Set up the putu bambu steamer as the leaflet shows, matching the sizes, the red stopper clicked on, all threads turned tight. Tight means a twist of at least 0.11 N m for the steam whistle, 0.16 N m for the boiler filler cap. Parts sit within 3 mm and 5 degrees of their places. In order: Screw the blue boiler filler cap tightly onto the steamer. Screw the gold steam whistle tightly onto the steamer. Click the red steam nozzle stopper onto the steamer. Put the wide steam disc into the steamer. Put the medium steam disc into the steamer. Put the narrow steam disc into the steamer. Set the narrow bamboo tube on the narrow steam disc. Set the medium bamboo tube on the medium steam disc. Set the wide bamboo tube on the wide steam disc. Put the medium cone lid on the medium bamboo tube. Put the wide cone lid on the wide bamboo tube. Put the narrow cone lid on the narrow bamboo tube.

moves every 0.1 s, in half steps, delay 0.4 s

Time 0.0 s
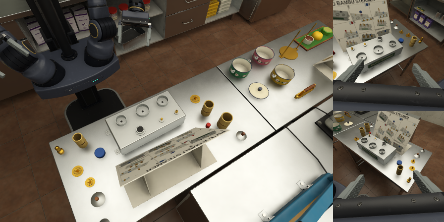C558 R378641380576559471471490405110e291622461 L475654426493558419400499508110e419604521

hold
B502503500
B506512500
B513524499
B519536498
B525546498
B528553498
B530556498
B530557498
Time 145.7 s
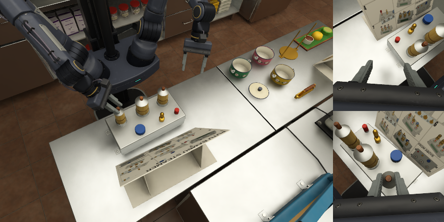C558 R464679361557581491484500401027e379597414 L540668403492587451401500516070e514598502

R427448570500500500540
R429462575e408562559
R434472571e422564555
R450482553e448548540
R470490534e471530527
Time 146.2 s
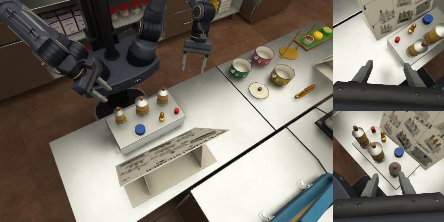C558 R452665369557581490484500401052e362603423 L540668403492587451401500516070e514598502

R486496517
R496500507
hold
hold
hold
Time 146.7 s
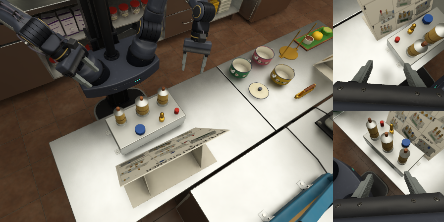C558 R440659383558581490484500401070e344617435 L540667403492587451401500516070e514598502

hold
hold
hold
hold
hold
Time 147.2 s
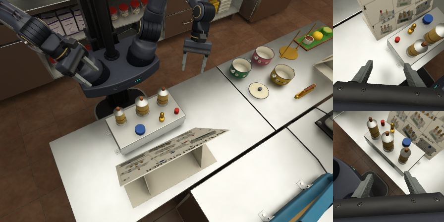C558 R439659383557581491484500401070e344617436 L540667403492587450401500516070e514598502

hold
hold
hold
hold
hold
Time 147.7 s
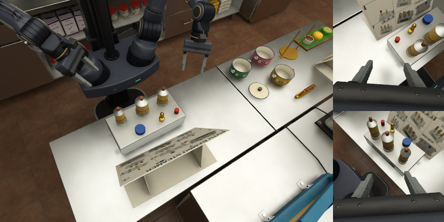C558 R439659383557581491484500401070e344617436 L540667403492587450401500516070e514598502

done
